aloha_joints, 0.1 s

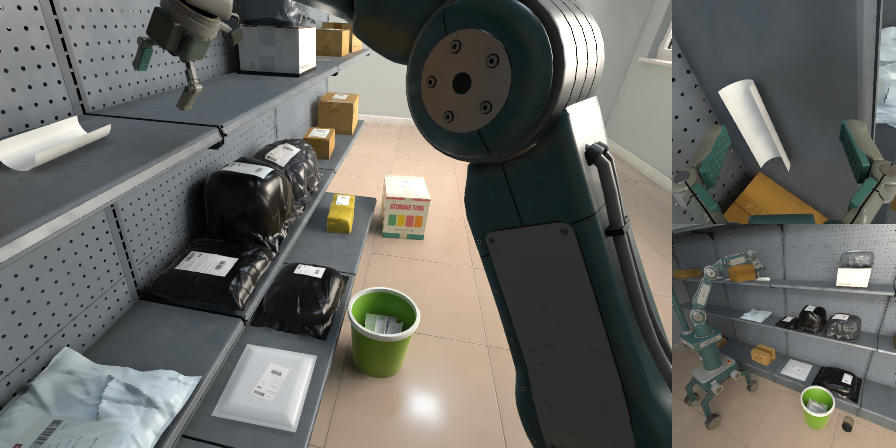R joints 27 24 56 19 71 -115, 605 -225 1260, 57 6 -82, -82 7 -56, 70. Base. Camera 200 199 1356, 28 -83 -49, -94 -34 3
[0.467, 0.418, 0.974, 0.333, 1.241, -2.015, 1.00, 0.000, 0.000, 0.000]

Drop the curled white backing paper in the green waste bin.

[0.439, 0.545, 0.805, 0.387, 1.257, -2.144, 1.00, 0.000, 0.000, 0.000]
